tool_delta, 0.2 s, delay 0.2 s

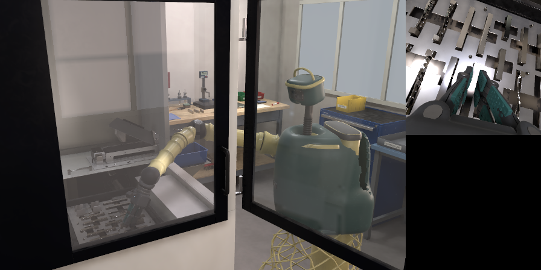R -344 875 1525, -42 88 -23, -47 1 88, 14. Base. Camera 961, 0 29 96, 100 1 0

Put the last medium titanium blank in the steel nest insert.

R497500506500500500513 B500500500
